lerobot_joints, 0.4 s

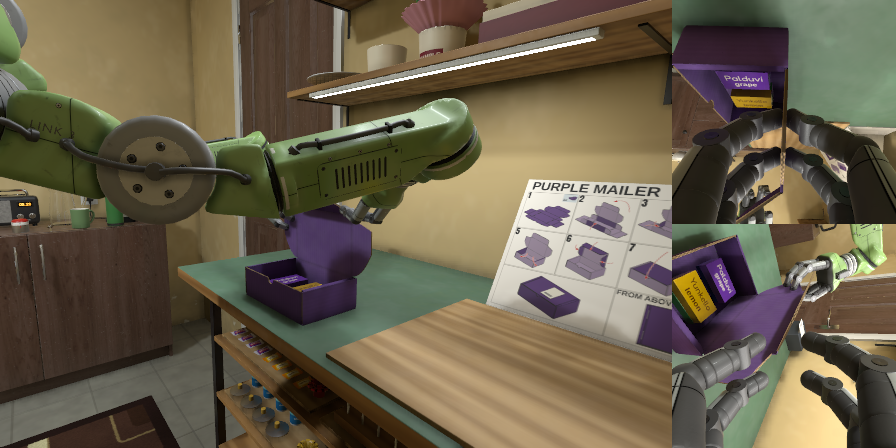R joints 23 -4 65 43 115 -126 -29, 573 -154 1076, 27 89 -36, 20 31 93, 28, tips 19 -22 146, 18 22 147, -18 22 147, -18 -22 147. L joints 11 25 39 36 95 -133 -130, 619 126 996, 0 -70 -71, 100 1 -1, 0, tips 19 6 145, 18 -6 146, -18 -6 146, -18 6 146. Torso joints 753. Base. Camera 115 -653 1136, 63 76 -16, 77 -64 1
{"right_j1.pos": 23.2, "right_j2.pos": -3.6, "right_j3.pos": 65.0, "right_j4.pos": 42.5, "right_j5.pos": 115.2, "right_j6.pos": -125.6, "right_j7.pos": -29.4, "right_grip.pos": 22, "right_thumb_x.pos": 18.6, "right_thumb_y.pos": -21.7, "right_thumb_z.pos": 146.4, "right_index_x.pos": 18.4, "right_index_y.pos": 21.9, "right_index_z.pos": 146.6, "right_middle_x.pos": -18.4, "right_middle_y.pos": 21.9, "right_middle_z.pos": 146.7, "right_ring_x.pos": -18.4, "right_ring_y.pos": -21.8, "right_ring_z.pos": 146.7, "left_j1.pos": 11.1, "left_j2.pos": 25.3, "left_j3.pos": 39.2, "left_j4.pos": 36.4, "left_j5.pos": 95.0, "left_j6.pos": -133.4, "left_j7.pos": -130.4, "left_grip.pos": 0, "left_thumb_x.pos": 18.9, "left_thumb_y.pos": 6.1, "left_thumb_z.pos": 145.0, "left_index_x.pos": 18.4, "left_index_y.pos": -5.9, "left_index_z.pos": 145.5, "left_middle_x.pos": -18.4, "left_middle_y.pos": -6.3, "left_middle_z.pos": 146.1, "left_ring_x.pos": -18.4, "left_ring_y.pos": 5.7, "left_ring_z.pos": 145.8, "t1.pos": 753.1, "forward.pos": 0.0, "left.pos": 0.0, "turn_left.pos": 0.0}

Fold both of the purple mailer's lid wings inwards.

{"right_j1.pos": 22.4, "right_j2.pos": 5.6, "right_j3.pos": 58.3, "right_j4.pos": 38.8, "right_j5.pos": 118.4, "right_j6.pos": -132.6, "right_j7.pos": -43.0, "right_grip.pos": 22, "right_thumb_x.pos": 18.7, "right_thumb_y.pos": -21.9, "right_thumb_z.pos": 146.3, "right_index_x.pos": 18.4, "right_index_y.pos": 21.9, "right_index_z.pos": 146.6, "right_middle_x.pos": -18.4, "right_middle_y.pos": 21.5, "right_middle_z.pos": 146.7, "right_ring_x.pos": -18.4, "right_ring_y.pos": -21.4, "right_ring_z.pos": 146.7, "left_j1.pos": 11.0, "left_j2.pos": 25.3, "left_j3.pos": 39.3, "left_j4.pos": 36.4, "left_j5.pos": 95.0, "left_j6.pos": -133.4, "left_j7.pos": -130.4, "left_grip.pos": 0, "left_thumb_x.pos": 19.3, "left_thumb_y.pos": -20.8, "left_thumb_z.pos": 127.0, "left_index_x.pos": 17.4, "left_index_y.pos": 33.2, "left_index_z.pos": 115.5, "left_middle_x.pos": -18.4, "left_middle_y.pos": 35.0, "left_middle_z.pos": 113.3, "left_ring_x.pos": -19.4, "left_ring_y.pos": -33.5, "left_ring_z.pos": 115.8, "t1.pos": 753.1, "forward.pos": -0.1, "left.pos": 0.0, "turn_left.pos": 0.0}
